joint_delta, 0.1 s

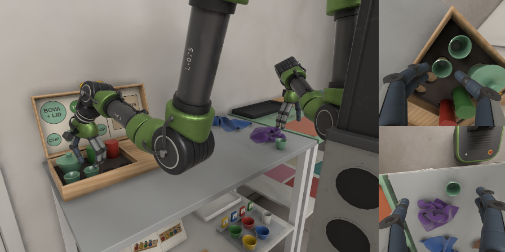R joints 33 -16 131 -32 -90 -130, 299 -431 973, 0 0 -100, 0 100 0, 126, tips 0 -74 146, 12 73 147, -12 73 147. L joints 10 7 100 -16 -70 -156, 558 331 933, 0 0 -100, 84 54 0, 50, tips 0 34 145, 12 -32 147, -12 -33 147. Torso joints 718. Base. Camera -204 505 1290, 75 -58 -32, -62 -79 -1

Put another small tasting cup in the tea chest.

R491493498502510500482t500511500i500489500m500489500 L515481565478452532500t500500500i500500500m500500500 B500500500
